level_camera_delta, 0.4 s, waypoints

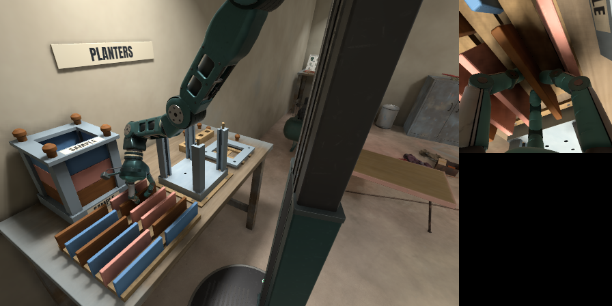R -310 572 636, 0 100 0, -2 0 100, 26, tips 0 -24 152, 13 7 152, -21 12 152. Base. Camera 1398, 3 50 87, 100 -6 0

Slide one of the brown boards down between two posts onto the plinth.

R500500500500500500484t500502500i486491494m502499500 B500500500
